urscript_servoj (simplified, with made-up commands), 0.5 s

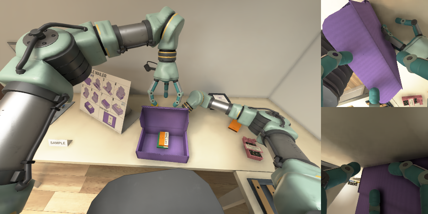R joints 71 42 -78 90 -81 75 18, 495 -83 36, -16 74 -65, -98 -2 22, 49, tips 0 -32 147, 28 16 146, -28 16 146. L joints 115 -2 -92 69 -103 125 16, 457 -74 253, -13 3 -99, 97 -22 -14, 73, tips 0 45 147, 38 -22 147, -39 -23 147. Torso joints 270. Base. Head -7 40. Camera 111 -12 515, 76 -9 -65, -12 -99 0
right: servoj([1.2367, 0.7328, -1.3633, 1.5687, -1.4089, 1.3122, 0.3210])
right: rq_move(168)
right: set_thumb([0.000, -0.032, 0.147])
right: set_index([0.028, 0.016, 0.146])
right: set_middle([-0.028, 0.016, 0.146])
left: servoj([2.0024, -0.0367, -1.6000, 1.2008, -1.7997, 2.1785, 0.2872])
left: rq_move(123)
left: set_thumb([0.000, 0.045, 0.147])
left: set_index([0.038, -0.022, 0.147])
left: set_middle([-0.039, -0.023, 0.147])
set_torso([0.270])
set_base([0.000, 0.000, 0.0000])
set_head([-0.1217, 0.7002])

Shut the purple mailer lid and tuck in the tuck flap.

right: servoj([1.2326, 0.7401, -1.3603, 1.5891, -1.4120, 1.2984, 0.3431])
right: rq_move(166)
right: set_index([0.029, 0.016, 0.147])
right: set_middle([-0.028, 0.017, 0.146])
left: servoj([1.9481, 0.0650, -1.4869, 1.5706, -1.8591, 2.0757, 0.6203])
left: rq_move(122)
left: set_thumb([0.000, 0.046, 0.147])
left: set_index([0.040, -0.023, 0.147])
set_base([0.000, 0.000, 0.0001])
